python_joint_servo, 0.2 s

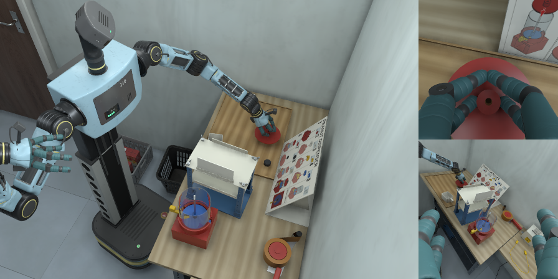R joints 15 56 69 124 -46 111 -112, 248 -331 623, 51 75 -41, 85 -41 33, 112, tips 19 -66 131, 19 66 131, -19 66 131, -19 -66 131. L joints 20 54 -34 65 39 -39 129, 542 544 73, 51 26 -82, 46 -89 0, 0, tips 18 4 131, 19 -8 131, -19 -20 131, -19 21 131. Torso joints 903. Base. Camera 938 -624 1480, -34 52 -78, 83 56 2
right.servo_j([0.268, 0.982, 1.202, 2.157, -0.808, 1.945, -1.954])
right.gripper.move(0.112)
right.move_thumb(0.019, -0.066, 0.131)
right.move_index(0.019, 0.066, 0.131)
right.move_middle(-0.019, 0.066, 0.131)
right.move_ring(-0.019, -0.066, 0.131)
left.servo_j([0.349, 0.946, -0.595, 1.140, 0.683, -0.675, 2.250])
left.gripper.move(0.000)
left.move_thumb(0.018, 0.004, 0.131)
left.move_index(0.019, -0.008, 0.131)
left.move_middle(-0.019, -0.020, 0.131)
left.move_ring(-0.019, 0.021, 0.131)
torso.move(0.903)
base.move(0.000, 0.000, 0.000)

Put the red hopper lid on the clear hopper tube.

right.servo_j([0.268, 0.982, 1.203, 2.157, -0.807, 1.946, -1.954])
left.servo_j([0.364, 0.957, -0.589, 1.170, 0.686, -0.714, 2.254])
left.move_thumb(0.018, 0.001, 0.130)
left.move_index(0.019, -0.002, 0.129)
left.move_middle(-0.019, -0.015, 0.130)
left.move_ring(-0.019, 0.017, 0.130)
